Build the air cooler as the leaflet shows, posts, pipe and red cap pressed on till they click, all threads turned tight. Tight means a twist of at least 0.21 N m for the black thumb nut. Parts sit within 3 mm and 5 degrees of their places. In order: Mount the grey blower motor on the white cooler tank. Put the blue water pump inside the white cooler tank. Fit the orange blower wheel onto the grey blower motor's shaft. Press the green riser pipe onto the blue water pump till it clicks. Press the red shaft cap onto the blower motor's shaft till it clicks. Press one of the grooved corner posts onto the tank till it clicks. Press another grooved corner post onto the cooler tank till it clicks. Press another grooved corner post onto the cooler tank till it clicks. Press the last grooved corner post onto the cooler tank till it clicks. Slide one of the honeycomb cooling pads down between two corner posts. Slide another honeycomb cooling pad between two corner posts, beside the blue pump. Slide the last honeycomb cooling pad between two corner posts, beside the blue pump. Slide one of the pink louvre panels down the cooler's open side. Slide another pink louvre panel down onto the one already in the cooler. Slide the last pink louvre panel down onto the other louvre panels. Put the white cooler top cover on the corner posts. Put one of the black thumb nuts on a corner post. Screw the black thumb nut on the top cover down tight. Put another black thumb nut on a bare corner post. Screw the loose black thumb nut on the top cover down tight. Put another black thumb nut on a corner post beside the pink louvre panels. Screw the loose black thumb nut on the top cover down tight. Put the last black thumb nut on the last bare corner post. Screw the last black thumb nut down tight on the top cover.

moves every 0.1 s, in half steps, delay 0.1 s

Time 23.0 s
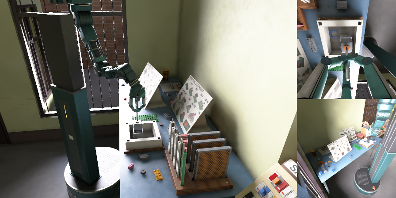C526 R483645509498600502408497538000t500494651i507504651m491505652e425601563

Rt499526482i466484470
Rt499526482i466484470
Rt499526481i466484469
Rt499526481i466484469m536479464
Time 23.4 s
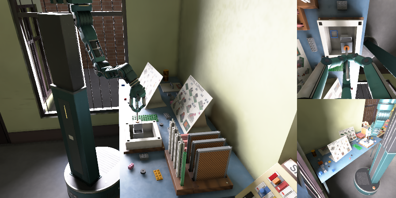C526 R483646509498600502408497538000t500494651i507504651m491505652e425601564

Rt499526482i466485470
Rt499526482i466485470
Rt499526482i466485470
Rt499526482i466485470
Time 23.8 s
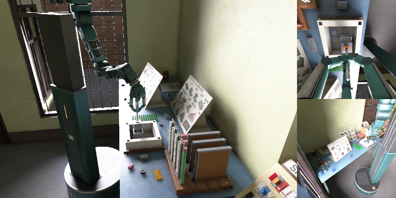C526 R483646510498600502408497538000t500494652i507504651m491505652e425601564

Rt499526482i466485470
R497496499t498526482i466485470
Rt498526482i466485470
Rt498526482i466485470
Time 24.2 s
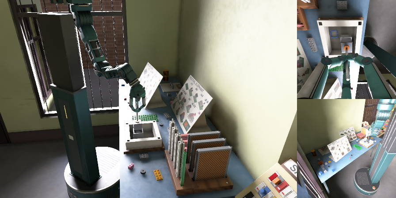C526 R483645509498600502408497538000t500494652i507504651m491505652e425601564

Rt498525482i466485470
Rt498525482i466485470
R501500502500502500500t498525482i466485470
R503506501500506500500t498525482i466485470
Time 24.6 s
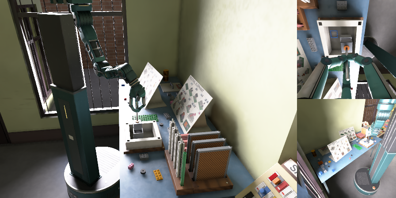C526 R483646509498600502408497539000t500494651i507504651m491505652e425601564

R502512499500506500500t498525482i466485470
R502514499500504500500t498525482i466485470
R500514500t498525482i466485470
R500510500t498525483i466485470
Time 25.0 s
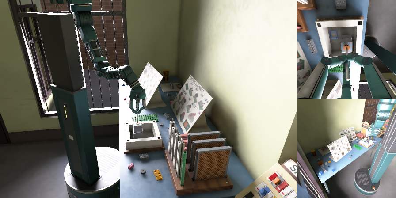C526 R484649509498600503409497541000t500494651i507504651m491505652e425601564

R498506501t498525483i466485470
R498504501t498525483i466485470
R498504501t498525483i466485470
R500506500t498525483i466486470
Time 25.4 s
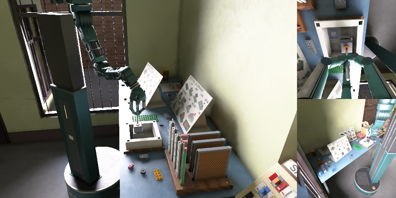C526 R484651509498600503409497541000t500494652i507504651m491505652e425601564

R500506500t498525482i466486470
Rt498525482i466486470m537479463
Rt498525482i466486470
Rt498525483i466486470m536479464
R498496501t498525483i466486470
R498500501t498525483i466486471
R498508501t498525483i466486470m537479463
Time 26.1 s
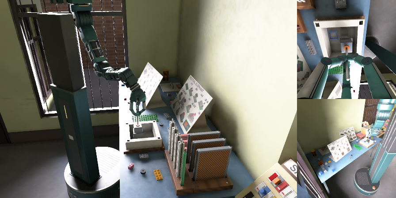C526 R484652509498600503409497541000t500494652i507504651m491505652e425601564

R500514500t498525483i466486470
R500514500t498525483i466486470
R500508500t498525483i466486470
Rt498525483i466486470
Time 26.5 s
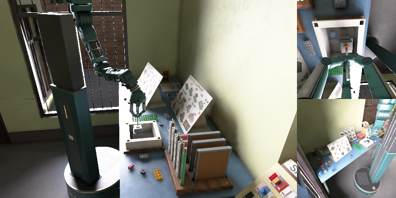C526 R484655509498600502409497541000t500494652i507504651m491505652e425601564

Rt498525483i466486471
Rt498525483i466486471
Rt498525483i466486470
R498504501t499513493i481492488m521488485
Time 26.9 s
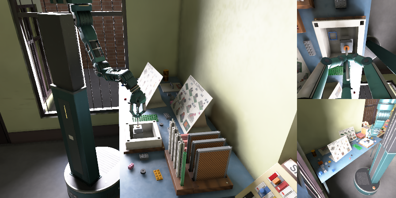C526 R484655509498600502409497541000t500494652i507504651m491505652e425601564

R497502502t500501500i499500500m501500500
Rt500499500i501500500m499500500
Rt500499500i501500500m499501500
R498502501t500499499i501501499m499501499
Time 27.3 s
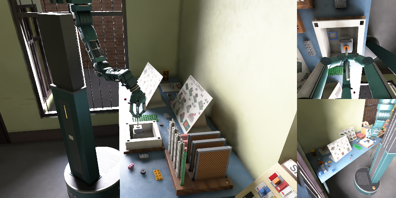C526 R484655509498600502409497541005t500491653i509505652m489506652e425601564

Rt500498499i502501499m499501499
R500494500t500490499i508505500m493504500
R500482500t500486499i509505501m491505500
R500468500t500488500m494504501
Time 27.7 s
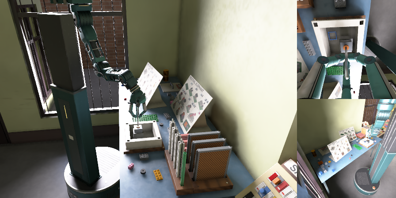C526 R484653509498600503409497541020t500482652i515509652m484509652e425601564

R500454500t500495501
R500440500t500500501
R500426500t500502500
R500436500
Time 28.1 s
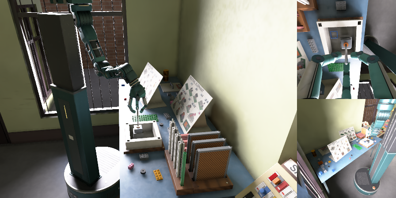C526 R483642509498600502409497541028t500477652i519511652m481511653e426600563

R500466500t500501500
hold
R500500500
hold
R500486500t500501500i499499500m502499500
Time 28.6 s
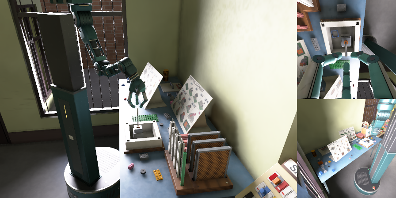C526 R484637509498600502409497541028t500478652i519511652m481511653e427599562

R500464500t500508497i490494495m511494495
R500458500t500502500i498499500m502499500
R500476500t500507497i491495496m509495495
Rt500515493i483490490m518490489
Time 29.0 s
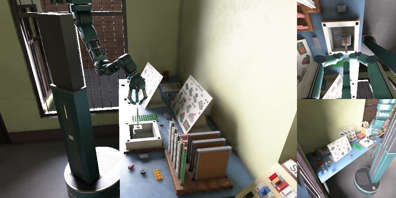C526 R484631509498600502409497541017t500482651i514508651m486508651e428598561

Rt500498501i503502502m497502502
hold
hold
B501500500
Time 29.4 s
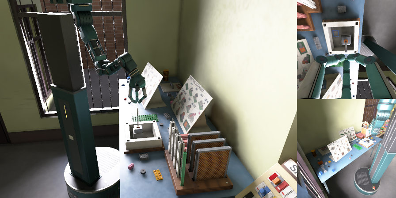C526 R484631509498600502409497541016t500482651i514508651m486508651e428598561

B509500502
B524500505
B540500504
B549499498
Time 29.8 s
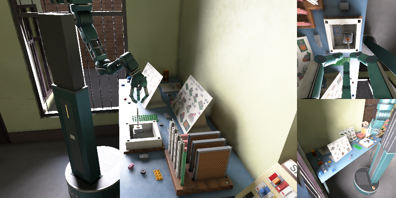C526 R488631516498600503408497538021t500481652i516509652m484509652e433598570

B549499499
B540499499
B524498497
hold
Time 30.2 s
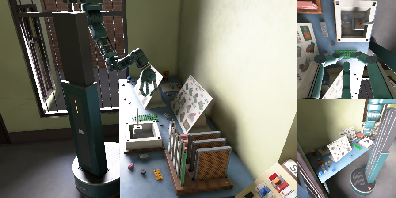C526 R501631538497600502407497537021t500481652i516509652m484509652e442598585

R490500485502502499500
hold
hold
hold
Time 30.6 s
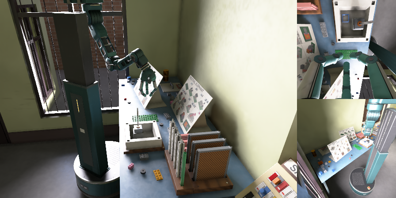C526 R498631533498600503408497539021t500481652i516509652m484509652e441598584

hold
hold
hold
hold
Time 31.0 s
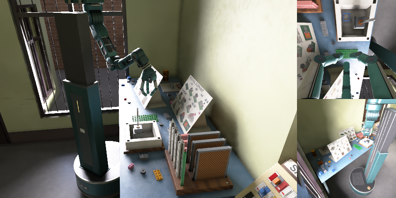C526 R499631536498600502408497539021t500481652i516509652m484509652e442598585

hold
R524496511484476505500 B500500500
R546494520470450513500
R567488525459432515500
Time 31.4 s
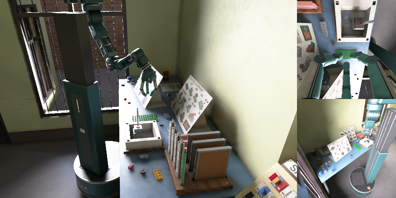C526 R502631536496600495404497528021t500481652i516509652m484509652e444598586

R575484527455424515500
R584476533454422514500
R590472542454422514500
R592470549453422512500
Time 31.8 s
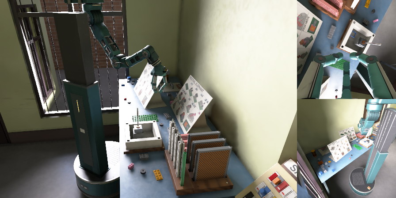C526 R518627541496592461403487478021t500481652i516509652m484509652e452596593

R592468557453424509500
R591466562457428507500
R587466567460434505500
R581466572463436505500
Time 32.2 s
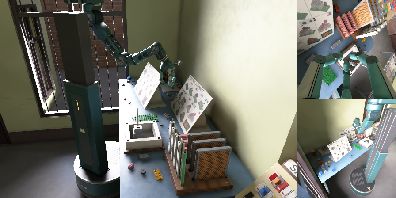C526 R538620552518576437428467439021t500481652i516509652m484509652e458594602

R577468576464440504500
R573468581465442501500
R568470585465444501500
R561470589465446501500
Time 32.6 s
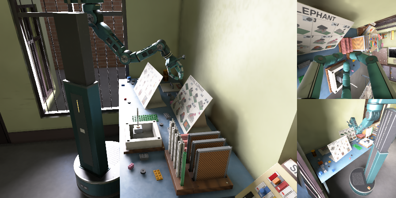C526 R554613568545559433458447426021t500481652i516509652m484509652e462593609

R559472593468448502500
R554472596469448501500
R548474598470450498500
R543476601470452498500
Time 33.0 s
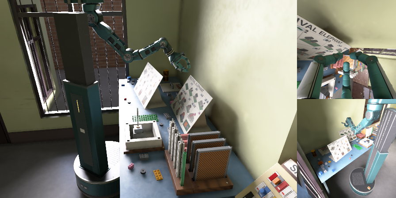C526 R567606588568545442486430430021t500481652i516509652m484509652e464592616

R538476605470452498500
R532476606472452497500
R527478607472454497500
R524480609472454497500
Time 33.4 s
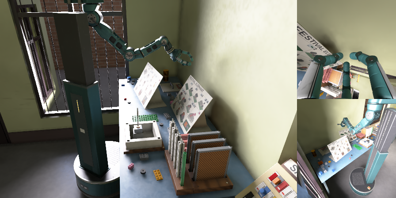C526 R575601610586533460507416446021t500481652i516509652m484509652e465591623

R518482610472454497500
R510484610473456496500
R506484611473456496500
R502486612473456496500
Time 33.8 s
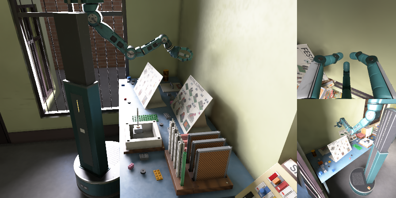C526 R579597634595525483518407468021t500481652i516509652m484509652e466590630

R497488612473456496500
R492490611475456495500
R487490611474456493500
R482492610474458493500
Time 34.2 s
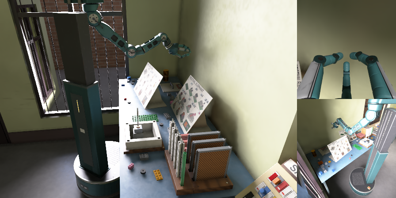C526 R578595658597521510522403492021t500481652i516509652m484509652e466589637

R477494611474458493500
R470496608474458493500
R466496609475456490500
R462496606475456490500
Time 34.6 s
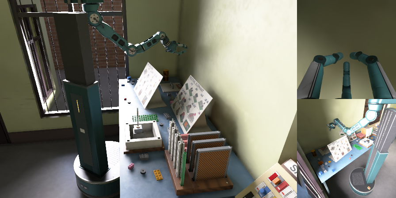C526 R573594681591520535515403517021t500481652i516509652m484509652e464588644

R458498604475456490500
R453500603475456490500
R448504599475458490500
R442504598475458490500
